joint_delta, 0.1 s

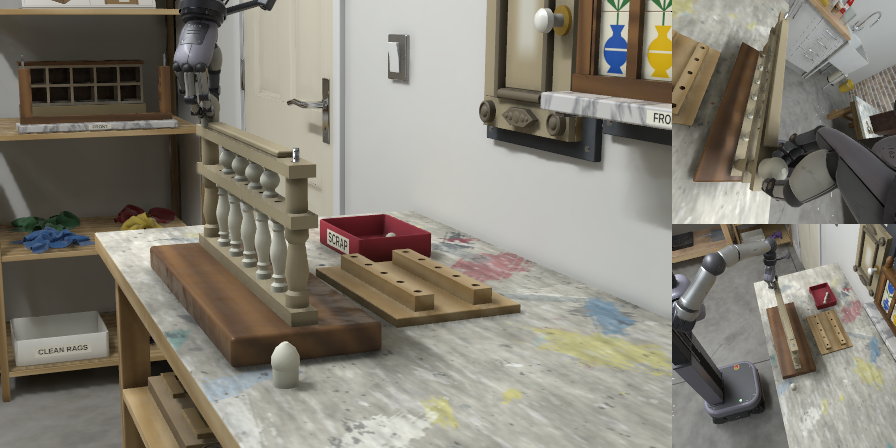R joints 134 -15 25 63 -15 -88 161, 512 33 238, 19 24 -95, -59 -75 -31, 22, tips 12 19 104, 20 54 105, 5 55 106, -8 36 47. Torso joints 827. Base. Camera 162 -1399 364, 35 92 -20, 94 -35 0

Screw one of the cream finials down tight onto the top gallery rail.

R509511522524454519419504t500497500i500502500m501503500r500500500 B500500500
